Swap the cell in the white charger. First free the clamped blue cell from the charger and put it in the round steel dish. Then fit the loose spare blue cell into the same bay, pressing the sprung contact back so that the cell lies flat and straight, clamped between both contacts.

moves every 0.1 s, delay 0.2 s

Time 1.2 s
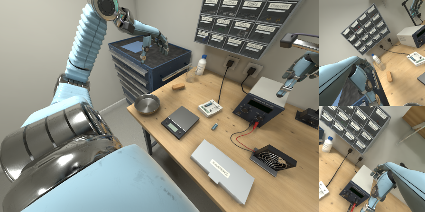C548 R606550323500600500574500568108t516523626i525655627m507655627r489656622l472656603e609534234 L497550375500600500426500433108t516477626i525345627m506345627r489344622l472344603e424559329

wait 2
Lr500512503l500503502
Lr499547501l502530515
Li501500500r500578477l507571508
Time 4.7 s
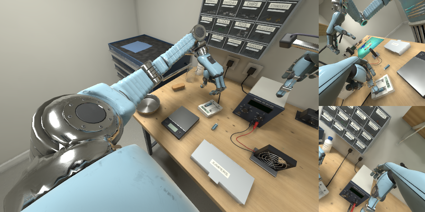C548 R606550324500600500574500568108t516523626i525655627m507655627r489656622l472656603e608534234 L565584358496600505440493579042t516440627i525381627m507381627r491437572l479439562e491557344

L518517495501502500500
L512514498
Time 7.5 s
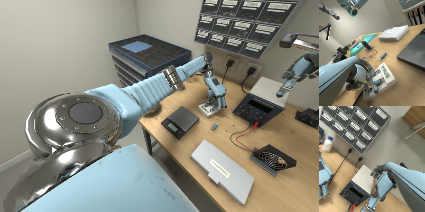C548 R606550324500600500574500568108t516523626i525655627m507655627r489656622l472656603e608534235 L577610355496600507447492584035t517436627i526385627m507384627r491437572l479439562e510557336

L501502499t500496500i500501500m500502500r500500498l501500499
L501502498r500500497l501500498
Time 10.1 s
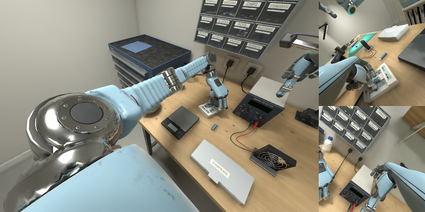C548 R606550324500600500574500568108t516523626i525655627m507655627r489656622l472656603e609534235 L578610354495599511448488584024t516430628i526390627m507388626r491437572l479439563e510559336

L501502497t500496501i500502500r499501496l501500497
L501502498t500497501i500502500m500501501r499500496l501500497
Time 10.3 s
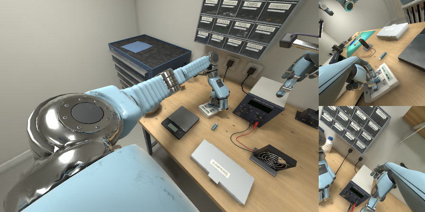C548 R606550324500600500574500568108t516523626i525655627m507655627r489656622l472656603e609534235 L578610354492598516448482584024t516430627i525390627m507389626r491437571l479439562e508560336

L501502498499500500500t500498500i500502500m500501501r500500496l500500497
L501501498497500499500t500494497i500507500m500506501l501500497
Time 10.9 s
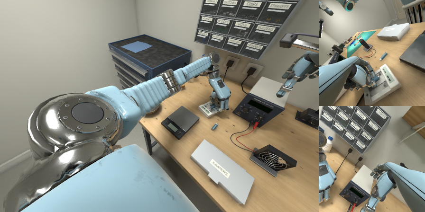C548 R606550323500600500574500568108t516523626i525655627m507655627r489656622l472656603e608534234 L579610352493599514448484584010t516422626i525396627m507396627r491437565l479439557e509561336

Lt501493498i499504499l500500499
L499500500r499499498
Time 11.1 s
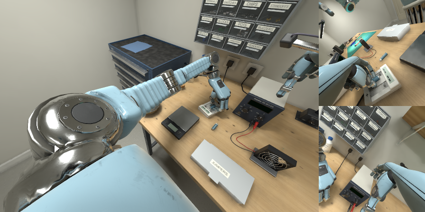C548 R606550323500600500574500568108t516523626i525655627m507655627r489656622l472656603e609534234 L579610352493599513448485584010t516423626i526397627m507396626r491437564l479439555e509561336

L499496500t501492497i499505498m500504499l501500498
L499491500i499506498m500505499r500499498
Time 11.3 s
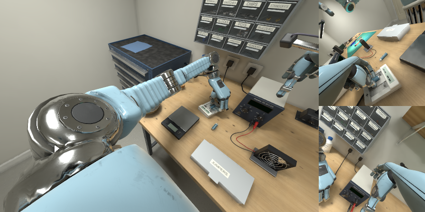C548 R606550323500600500574500568108t516523626i525655627m507655627r489656622l472656603e608534235 L579610352493599513448485584010t516422626i525397627m507396626r491437563l479439555e509560336

L499483500t501491497r500499497l501499498
L496477500499500499500l500499498
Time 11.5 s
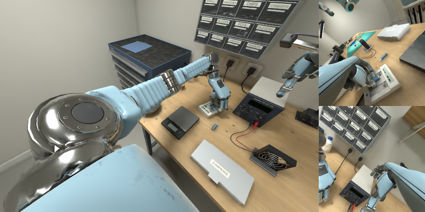C548 R606550324500600500574500568108t516523626i525655627m507655627r489656622l472656603e608534234 L579610352493599513448485584009t516422626i525397627m507396626r490437562l479438554e509560336

L486473500498499499500t501492497r499499498
L474474500498499499500r499499498l500500498
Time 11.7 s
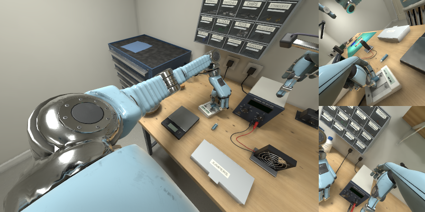C548 R606550324500600500574500568108t516523626i525655627m507655627r489656622l472656603e608534234 L579606352493599513448485584009t516422626i525397627m507396627r491436561l479438553e508560337

L461483502498499499500e459509512
L451493502497499499500
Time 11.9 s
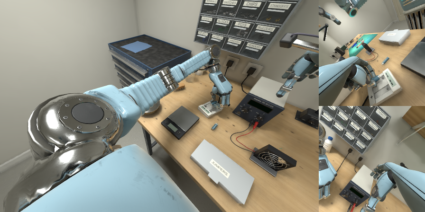C548 R606550324500600500574500568108t516523626i525655627m507655627r489656622l472656603e608534235 L576601352494599512447486584009t516422626i525397627m507396627r490436559l478437552e505560338

L445498502497499499500e446511508
L445499502497500499500e445505506
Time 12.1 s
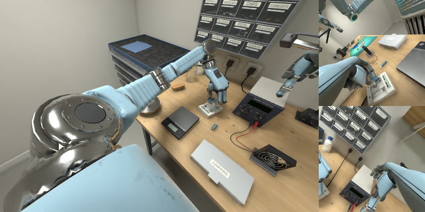C548 R606550324500600500574500568108t516523626i525655627m507655627r489656622l472656603e608534235 L568596353495599512447487584009t516422626i525397627m507396627r490436558l478437551e496562341

L445499502496500499500
L445500502496499499500e448499499
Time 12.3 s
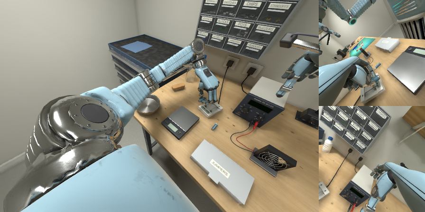C548 R606550324500600500574500568108t516523626i525655627m507655627r489656622l472656603e608534234 L557596353496599510446489583009t516422626i525397627m507396627r490435558l478437551e484564343

L445500502497499499500e447494497
L445499502497499499500e450493494
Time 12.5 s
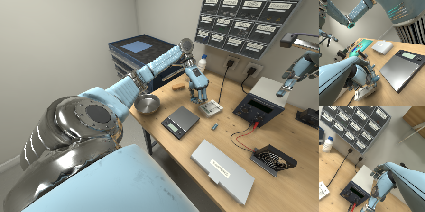C548 R606550324500600500574500568108t516523626i525655627m507655627r489656622l472656603e609534234 L545595354497600508446492583009t516422626i525397627m507396627r490435558l478437551e472565344

L446500502496499499500e455495491
L446500502496499499500e456492489
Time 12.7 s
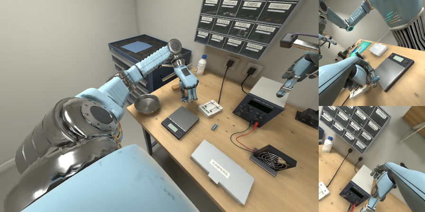C548 R606550324500600500574500568108t516523626i525655627m507655627r489656622l472656603e609534234 L533596354498600506445494583009t516422626i525397627m507396627r490435558l478437551e461564343

L445500502497500499500e456483489
L445499502497500499500e459482487
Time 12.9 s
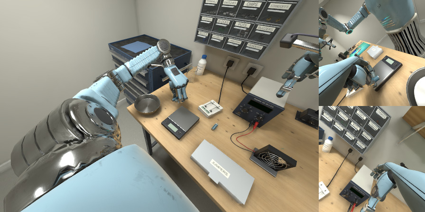C548 R606550324500600500574500568108t516523626i525655627m507655627r489656622l472656603e609534234 L522595355499600504444496583009t516422626i525397627m507396627r490435558l478437551e450563341

L446501503497499499500e464485485
L448506503
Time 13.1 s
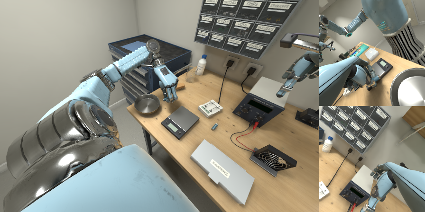C548 R606550323500600500574500568108t516523626i525655627m507655627r489656622l472656603e609534234 L510595355500600502444499583009t516422626i525397627m507396627r490435558l478437551e440560339

L459517502498500500500
L472528501498500499500
